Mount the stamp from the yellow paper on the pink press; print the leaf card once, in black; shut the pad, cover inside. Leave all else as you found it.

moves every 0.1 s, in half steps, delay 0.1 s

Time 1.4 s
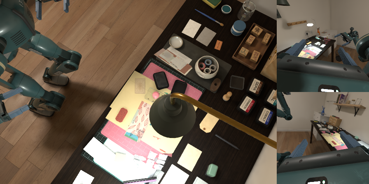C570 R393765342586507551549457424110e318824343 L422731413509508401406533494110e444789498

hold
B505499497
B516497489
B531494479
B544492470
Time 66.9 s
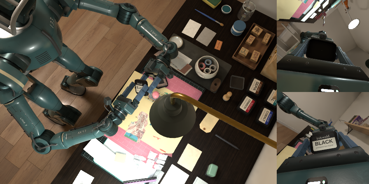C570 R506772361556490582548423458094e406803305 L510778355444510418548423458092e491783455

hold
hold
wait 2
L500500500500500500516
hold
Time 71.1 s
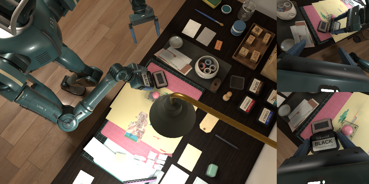C570 R519816386564574518527500404092e429799328 L516797428525569433406500465108e459763527

hold
hold
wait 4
R528500507
R553500514
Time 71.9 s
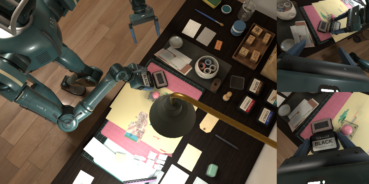C570 R518816385564574518527500404092e429799328 L516797428525569433406500465108e459763527

R565498521500498500500
R564500519
R554502515
R538506510
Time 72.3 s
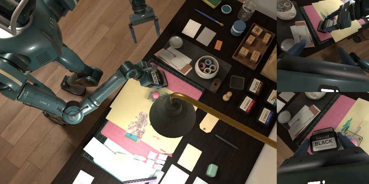C570 R531816389564575519528500404092e436794336 L516797428525569433406500465108e459763527

R521512506
R508516503
R500514500500498500500
hold
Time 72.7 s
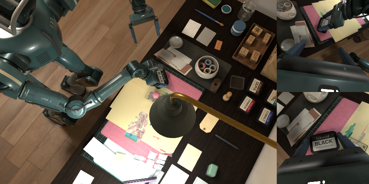C570 R536818391564574519528500404092e438792341 L516797428525569433406500465108e459763527

hold
hold
R500502500
R498506499
R498510499
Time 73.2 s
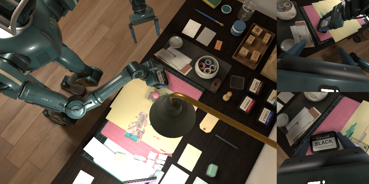C570 R536819391564574519529500404092e438792341 L516797428525569433406500465108e459763527

R500510500
R500514500
R500518500
R498526499
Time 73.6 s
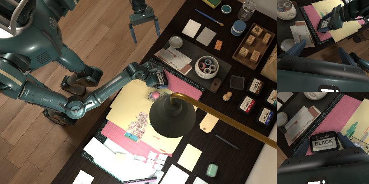C570 R536821391564574520529501404092e438793341 L516797428525569433406500465108e459763527

R498532499
R498532499498500503490
hold
hold
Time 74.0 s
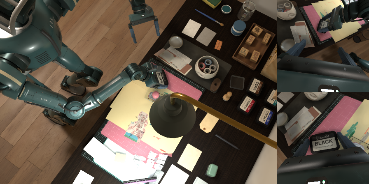C570 R536821391566573520529500404092e437794340 L516797428525569433406500465108e459763527

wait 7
L504504501
L506504502
L504504501
hold
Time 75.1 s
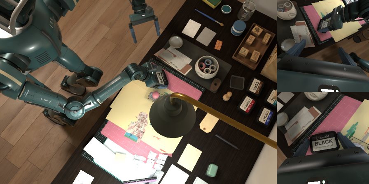C570 R536821391566573520529500404092e437794340 L516797429525569433406500465108e459763527

hold
R498516499498502506500
R498504499 L503502500
R498492499
R500486497
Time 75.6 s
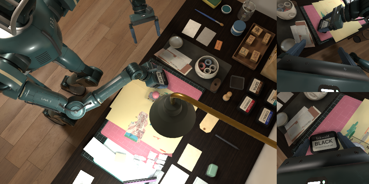C570 R536821391565574519528500404092e437794340 L516798429525569433406500465108e459763527

R502486501
hold
hold
hold
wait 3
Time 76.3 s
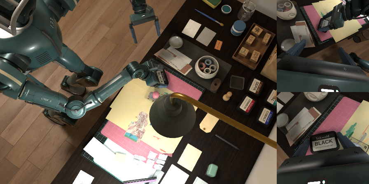C570 R536819391564574519528500404092e438792341 L516798429525569433406500465108e459763526

hold
hold
L497500500
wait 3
R500508500
R500514500
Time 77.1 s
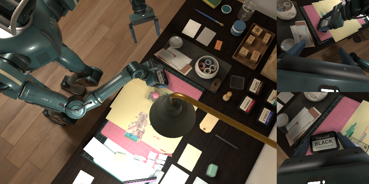C570 R536819391564574519528500404092e438792341 L516798429525569433406500465108e459763527

R500514500
R500508500
hold
L500500500
